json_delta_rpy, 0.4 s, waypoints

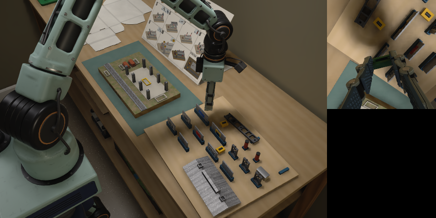R 546 17 120, 0 0 -100, -66 -75 0, 33. Base. Camera 22 -524 871, 37 58 -73, 83 -55 -2

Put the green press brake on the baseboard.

{"arm": {"position": {"x": -34.2, "y": 141.0, "z": 8.5}, "rotation": {"roll": 0.4, "pitch": 0.0, "yaw": 22.2}, "grip": 0.00}}
